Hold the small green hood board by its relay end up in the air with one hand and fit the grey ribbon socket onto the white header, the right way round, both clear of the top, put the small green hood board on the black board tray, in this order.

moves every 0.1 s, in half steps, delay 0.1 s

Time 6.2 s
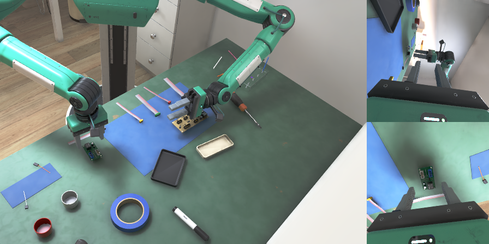C548 R451723420500600501419501441062e369647460 L514705445419500442500400500036e611661540

R500546502498498502489
R500546502
R498536502
R498520502
R498510502
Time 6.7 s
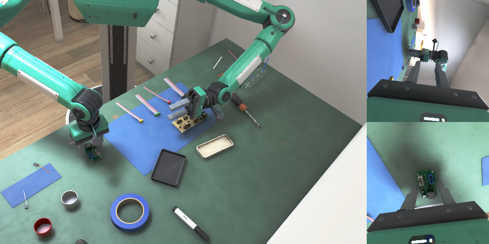C548 R451734421499600500420500441052e371652460 L514705445419500442500400500036e611661540

hold
hold
R498498502500500500460
R498498502500500500460
R498500502500500500460
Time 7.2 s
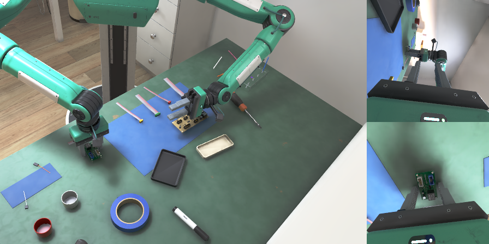C548 R451735421499600500420500441040e371653460 L514705445419500442500400500036e611661540

R498500502500500500490
R498498502500500500490
R498498502500500500490
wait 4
R500488502498502498500
R504474502500508498500 L498496502
R510456505500516500500
R520442507500526500500 L498494502500502498500
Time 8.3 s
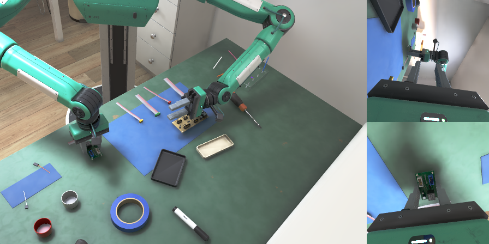C548 R452731421500600500417500444039e371652460 L514705445419500442500400500036e611661540

R535436510500540500500e526466494 L498494502
R547442513500554500500e541468493 L498494502e500506502
R561450516500568500500e553476492 L498494504e500506502
R571462521502576498500e561486492 L498494502
R577466521500582498500 L490492497
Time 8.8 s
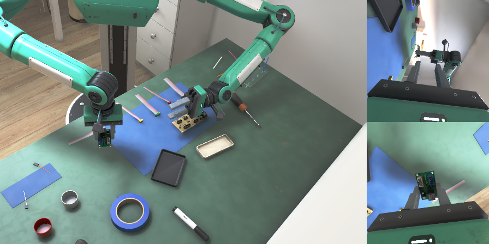C548 R466716424500600500400500496039e382643458 L514704445418500443500400500036e612661541

R575468521500584498500 L483494491
R577468521500584498500 L471494484
R575468519500582498500 L463496477
R569472519500574500500 L461498477
R559476516500566500500 L463498477
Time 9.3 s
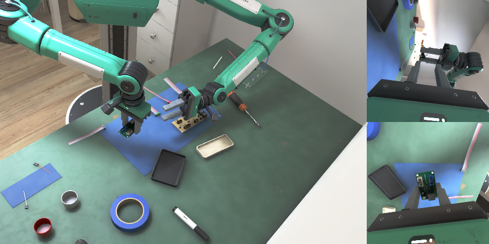C548 R485709428501600500420501560039e395640457 L508703441418500443500400500036e610663536

R541482513500548500500 L471498484
R524488508500528498500 L481498491
R510492505500514498500 L490498497
hold
hold
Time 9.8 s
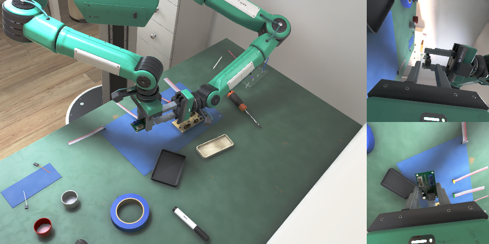C548 R493706430501600500443500582039e405638458 L503703437418500443500400500036e607666531

hold
L492498497
L485496491500500500496
L475496482
L467498478
L467500480
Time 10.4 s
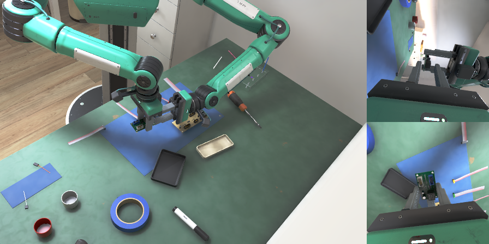C548 R493706430501600500443500582039e405638458 L500703435418500443500400500032e606667528

L475498484
L484498493
R498498504 L492498499
hold
hold
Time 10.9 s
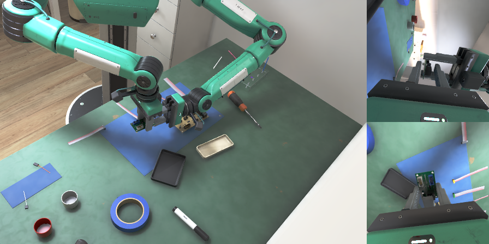C548 R493706430501600500443500582039e405638458 L495703431418500443500400500032e603670523

L498498502500500500468
hold
hold
hold
hold
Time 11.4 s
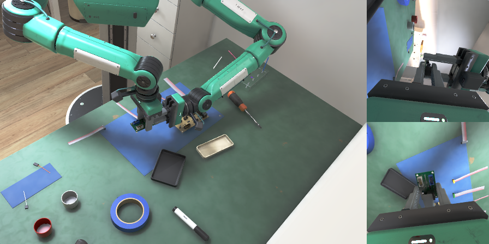C548 R493706430501600500443501582039e405638458 L495703431418500443500400500015e603670523

hold
hold
hold
L496498504
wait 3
R498498500498500500515
hold
hold
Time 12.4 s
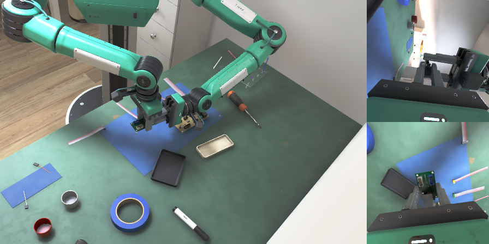C548 R493706430501600499442501582049e405638458 L495703431418500443500400500015e603670523

hold
R498492504
R498484504
R494470504
R487458507
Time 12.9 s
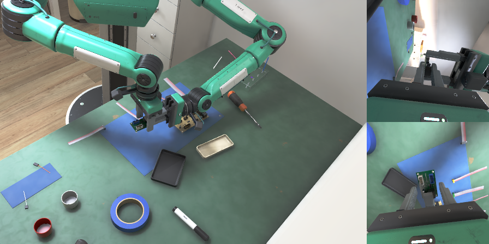C548 R493703430501600499442501582054e404636458 L495703431418500443500400500015e603670523

R469456514500500500493
R446460522 L498498502
R424474531500498500486e424474501
R405492540
R403516542502498502495
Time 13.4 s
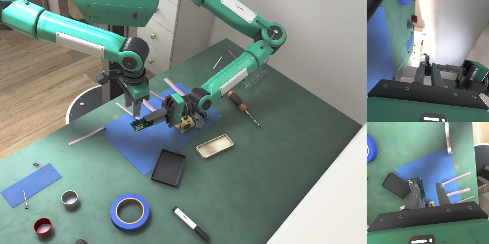C548 R481695436501600499442502581038e393630458 L495703431418500443500400500015e603670523

R411540538502496502500
R430564531
R446584524500498500500
R459594519500498500500
R471592514
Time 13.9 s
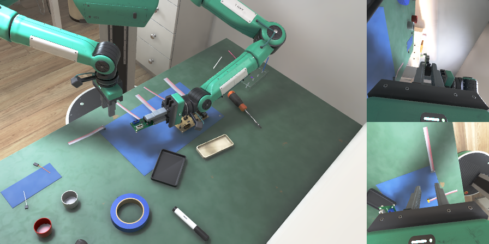C548 R461714444500600499440501580033e371638460 L495703431418500443500400500015e603670523

R479578511500498502500
R487562507
R492544503500500500500
R496526504
R496512502
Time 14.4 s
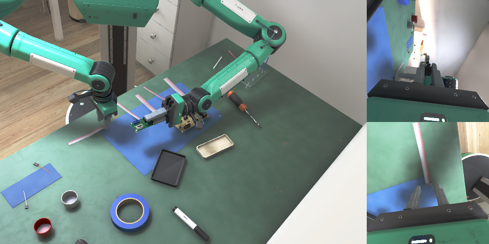C548 R458729446500600500439500579033e370647460 L495703431418500443500400500015e603670523

R498504502
hold
hold
R498500502500500500494
R498504502
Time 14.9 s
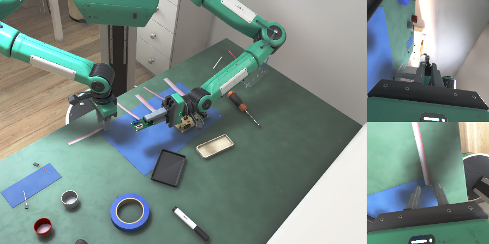C548 R458730446500600499439500579030e370647460 L495703431418500443500400500015e603670523

R498508502e506500498
R498508502500498498500
R498508502
R498510502
R498510502
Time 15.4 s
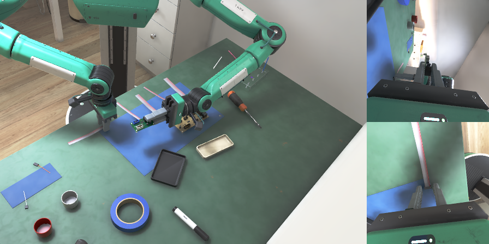C548 R457732446500600500438500579027e370647460 L495703431418500443500400500015e603671524

R498510502
R498510502
R498510502
R498498502
hold
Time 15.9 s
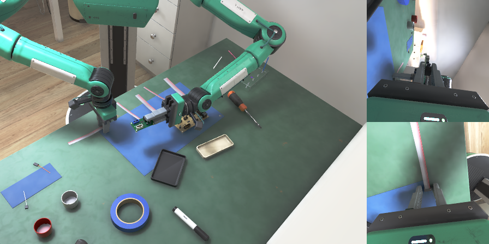C548 R457734446500600500438501579027e370649459 L495703431418500443500400500015e603671523

hold
hold
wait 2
R500492500
R498486500
R498488502
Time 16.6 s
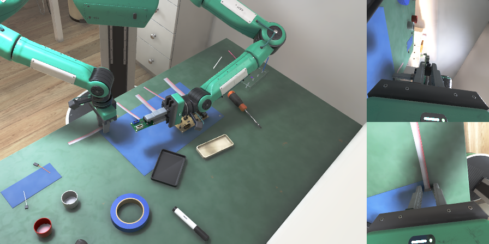C548 R457734446500600500438500579027e370649459 L495703431418500443500400500015e603671523

R498494504
hold
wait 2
R498498502500500500472
hold
hold
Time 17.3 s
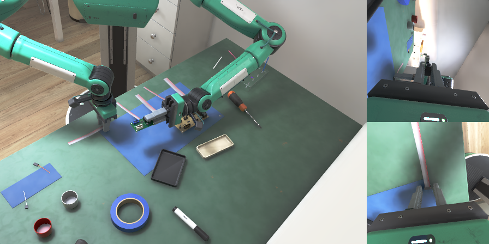C548 R457732446500600500438500579027e370648460 L495703431418500443500400500015e603671523

hold
hold
hold
R500486500500492500500
R502468500500482500500
R506444498500466500500
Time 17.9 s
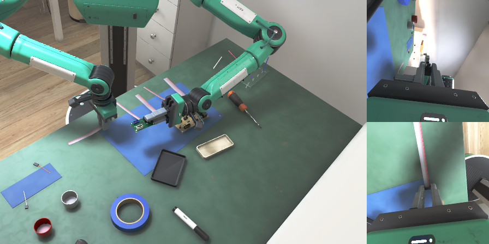C548 R458729446500600500434500575016e370646459 L495703431418500443500400500015e603671523

R508428497500450500500
R512416495498434502500
R518410493498424502500
R521410491498420502500
R521414489498418500500
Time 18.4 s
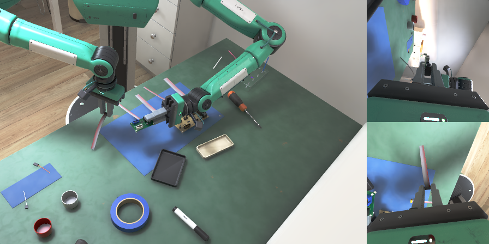C548 R462708443500600499403500523016e372636460 L495703431418500443500400500015e603671523

R525426486498422500500
R534436476500426500500e534472498
R547454461500438500500e557484494
R559472450498448500500
R570490441498458500500
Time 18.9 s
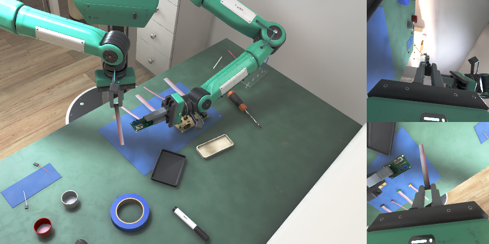C548 R471694436501600499406500466016e379630459 L495703431418500443500400500015e603671523

R572504439498466500500
R565514452498476498500
R552520471498484498500
R533520488498490498500
R518520501
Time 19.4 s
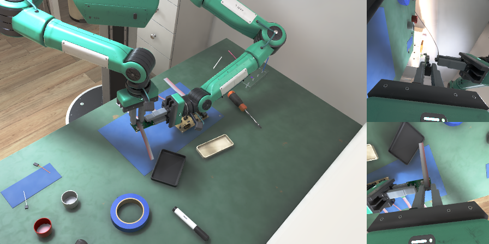C548 R489697424501600499418500443016e401635458 L495703431418500443500400500015e603671523

R506514504
R502506504
hold
hold
hold
hold
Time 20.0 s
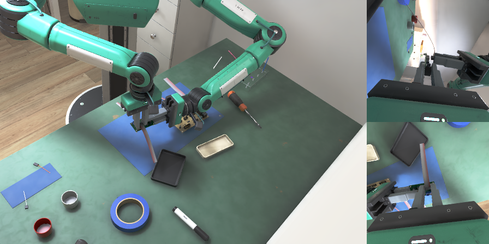C548 R490699424502600498418500443016e403636458 L495703431418500443500400500015e603671524

hold
R496502504502498502500
R496504506
R496502506502498502500
R496502504
R498502502
R498504502
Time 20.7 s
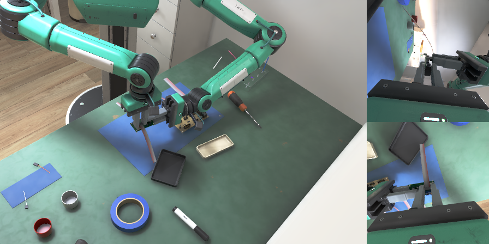C548 R490700425500600500418500442016e403637458 L495703431418500443500400500015e603671523

R498506502
R498508502
R498510502
R498512502
hold
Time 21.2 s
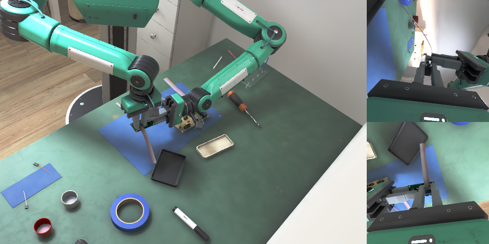C548 R490701425500600500418500442016e403638458 L495704431418502443499400499015e603670523

hold
hold
R498512504
R498520504
R498524504
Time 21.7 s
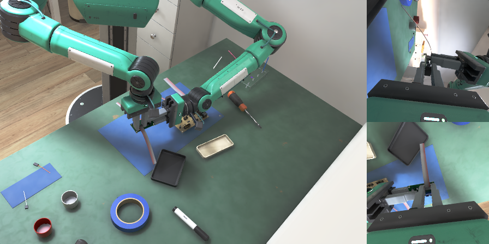C548 R490702425500600500418500442016e403638458 L495704431418503443498400498015e603670523

R496524502
R496522502
R496524502
hold
R496518504
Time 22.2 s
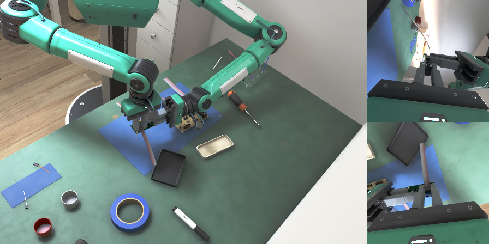C548 R490704424501600500418501442016e403639458 L495705431418505442497400496015e603670523

R496504504
R496490502
R498484504
R498486504
R500492504
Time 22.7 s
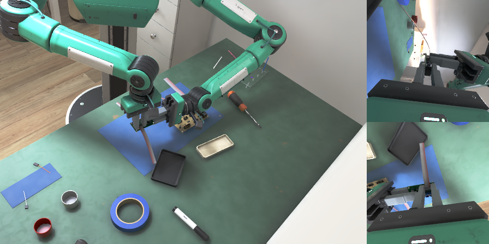C548 R490701425500600499418499442016e403638458 L495702431418500443500400500015e603670524

hold
hold
hold
R498496502500500498510
R498494502500500498507
R498496502
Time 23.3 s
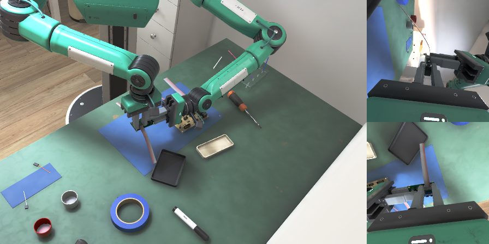C548 R490701425500600500418500442026e403637458 L495703431418500443500400500015e603671523

hold
R498494502
R498486502
R498476504500504500500
R498468504502514502500
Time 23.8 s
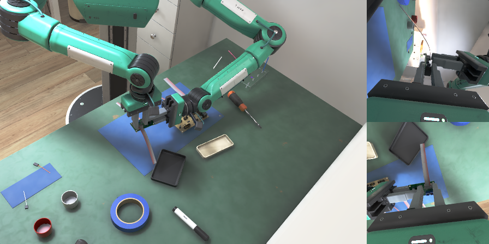C548 R490700425500600500418500442023e403637458 L495703431418500443500400500015e603671523

R500470506506532504507
R503480510512552505500
R505490512516566503506
R505496512518574503500
R505498514518576501506
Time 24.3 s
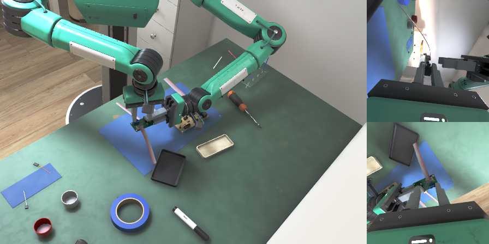C548 R491694426499600509402501481036e407635459 L495703431418500443500400500015e603671523

R505498514518576499500e496506500
R503496512518578497506
R505496512517578493500
R505498514515576491506
R505502514515572491500
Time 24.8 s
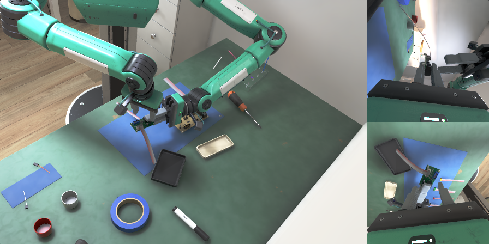C548 R493694429514597521414501551054e400637458 L495703431418500443500400500015e603671523

R503512512513560491500
R501528508507542492500
R502538506502526494500
R500542504
R498534502500502498497
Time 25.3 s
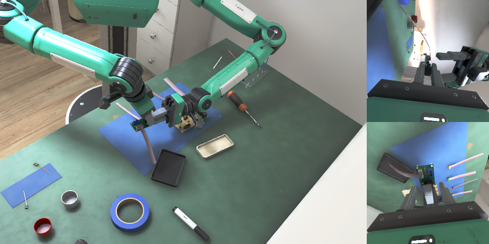C548 R494701432528594520442501581054e393642457 L495703431418500443500400500015e603671524

R498518500
R498506502500500500460
R498500504500500500460
R498498502500500500490
R498498502500500500490
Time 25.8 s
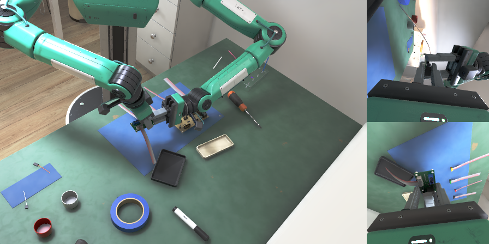C548 R494704431529594520442501581039e393644457 L495703431418500443500400500015e603671523

R498498502500500500490
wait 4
L498498502500500500520
hold
hold
hold
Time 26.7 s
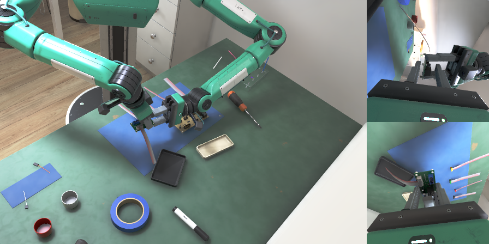C548 R494705431529594520442501581039e393644457 L495703431418500443500400500035e603671523

L502498504
L509498511
R500498500500502500500 L521498519
R502498498500504500500 L536498530
R513500491500514500500 L550496537
R527500480500528500500 L559498546
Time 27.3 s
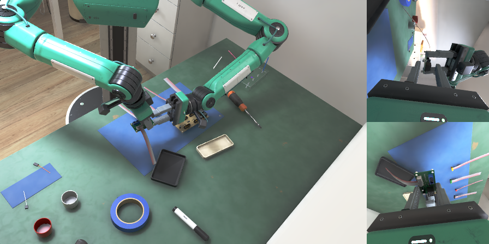C548 R495705431529594520443500582039e394644457 L500703435418500443500400499035e606668528

R544502465500546500500 L563498548
R559502452500560502500 L561498546
R570504447500570502500e580490509 L551498540
R572506445498572500500e583490514 L538500531
R563514450498564500500 L523498520
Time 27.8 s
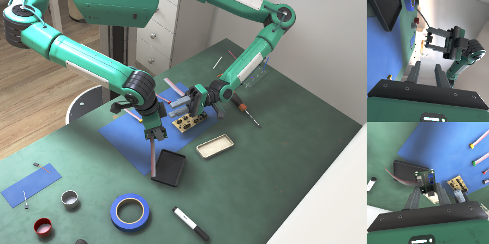C548 R508706421533594507484499599039e407643458 L516703446418500443500400499035e612660543

R549528457498552500500 L507498511
R534548470498534500500 L500496504
R519564483498518498500
R509570493498508498500
R502564496
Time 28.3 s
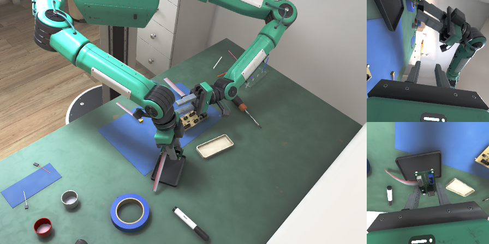C548 R520716411533594492524499597039e423648462 L519703449418500443500400499035e613659546

R500552500 L498498502
R500534502
R498518502
hold
hold
